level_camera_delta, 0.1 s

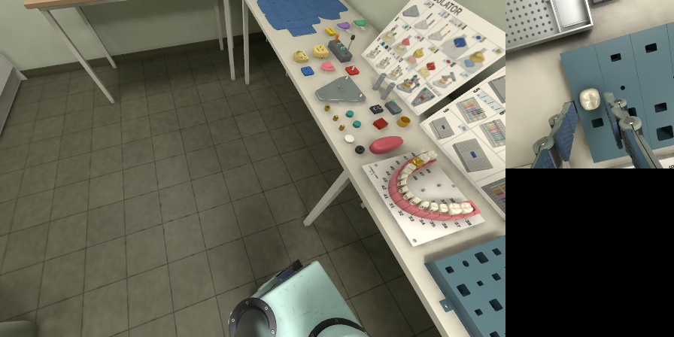R 715 522 3, 0 100 0, -96 0 -29, 37. Base. Camera 614, 0 87 49, 100 0 0

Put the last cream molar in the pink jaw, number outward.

R500521499 B500500500
